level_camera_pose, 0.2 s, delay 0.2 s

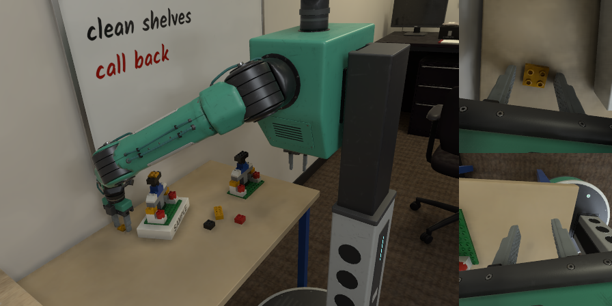R 239 708 1307, 0 100 -2, 92 -1 -39, 44. L -459 805 1099, 0 100 0, 85 0 -53, 54. Base. Camera 817, -3 43 90, 100 6 0
R560677577500600498592499461044 L385701525500600500585500447054 B500500500

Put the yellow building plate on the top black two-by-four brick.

L385701525500600500585500447013
